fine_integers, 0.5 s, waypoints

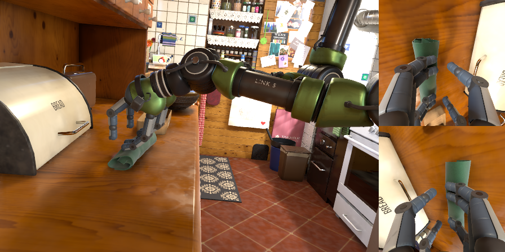R 626 -91 61, 46 -6 -89, -88 12 -46, 16, tips 0 -19 145, 12 14 145, -12 14 145. L 641 14 58, 45 -6 -89, 88 -12 46, 18, tips 0 19 146, 12 -18 146, -12 -14 145. Base. Camera 487 638 253, 1 -97 -23, -100 -3 9
62602,-9063,6092,-18281,20972,-5130,1631,0,-1897,14540,1152,1444,14508,-1151,1444,14527,64069,1369,5790,20710,18080,4350,1785,0,1911,14566,1151,-1801,14642,-1151,-1367,14509,0,0,0

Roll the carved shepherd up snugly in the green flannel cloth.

64524,-9076,7584,-18938,20215,-4980,2422,0,-1956,14580,1151,2197,14804,-1152,2206,14799,66027,1452,7548,20041,18828,4613,2260,0,1933,14573,1152,-1830,14652,-1152,-2247,14830,11,-2,1
